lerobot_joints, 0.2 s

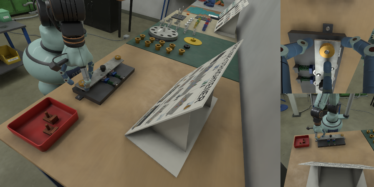R joints 33 6 123 7 44 168, 303 -201 63, 0 -1 -100, -90 43 0, 60, tips 0 -38 146, 33 19 147, -32 19 147. Torso joints 224. Base. Camera 650 -495 423, -26 68 -68, 88 45 12
{"j1.pos": 32.5, "j2.pos": 5.9, "j3.pos": 122.5, "j4.pos": 7.1, "j5.pos": 43.5, "j6.pos": 168.3, "grip.pos": 42, "thumb_x.pos": 0.0, "thumb_y.pos": -38.1, "thumb_z.pos": 146.2, "index_x.pos": 33.3, "index_y.pos": 18.5, "index_z.pos": 146.5, "middle_x.pos": -32.4, "middle_y.pos": 19.3, "middle_z.pos": 146.6, "t1.pos": 223.6, "forward.pos": 0.0, "left.pos": 0.0, "turn_left.pos": 0.0}

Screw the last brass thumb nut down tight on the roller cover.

{"j1.pos": 32.6, "j2.pos": 5.7, "j3.pos": 122.4, "j4.pos": 7.1, "j5.pos": 43.8, "j6.pos": 168.3, "grip.pos": 43, "thumb_x.pos": 0.0, "thumb_y.pos": -37.9, "thumb_z.pos": 146.2, "index_x.pos": 33.3, "index_y.pos": 18.7, "index_z.pos": 146.4, "middle_x.pos": -32.7, "middle_y.pos": 19.5, "middle_z.pos": 146.7, "t1.pos": 223.6, "forward.pos": -0.1, "left.pos": 0.0, "turn_left.pos": 0.0}
